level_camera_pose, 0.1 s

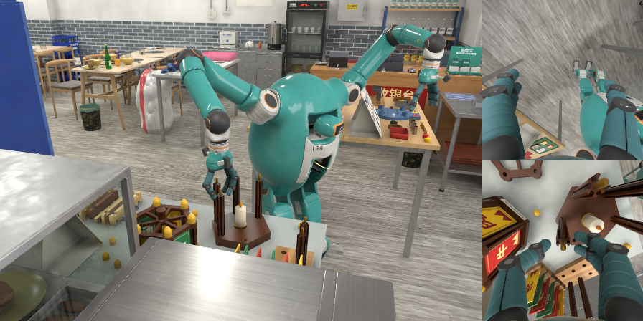R -65 565 1069, 1 100 2, 75 -2 67, 35, tips 0 -27 146, 12 25 146, -12 26 146. L 723 386 1476, 0 100 0, -82 0 -57, 126, tips 0 75 145, 12 -74 147, -12 -74 147. Base. Camera 756, 0 39 92, 100 0 0
R484641517501600502575498567035t500500500i500500500m500500500 L681597619500600500418500443126t500500500i500500500m500500500 B500500500

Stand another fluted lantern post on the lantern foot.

R484635517501600502576498565035i500501500
